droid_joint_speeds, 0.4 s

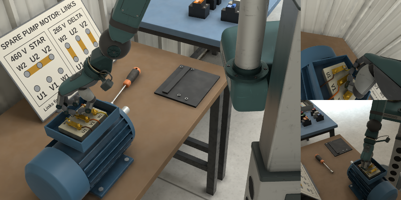R joints -91 46 108 -13 7, 29 585 206, -8 5 -100, 8 100 4, 0, tips 17 36 106, 20 57 109, 6 44 71. Torso joints 774. Base. Camera -720 336 868, 77 5 -64, 1 -100 -6

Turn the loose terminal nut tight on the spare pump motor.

[0.00, 0.00, 0.00, 0.00, 0.00, 0.96, 0.001, -0.018, 0.004, -0.006, 0.024, 0.006, 0.000, 0.000, 0.000, 0.000, 0.000, 0.000, 0.000]
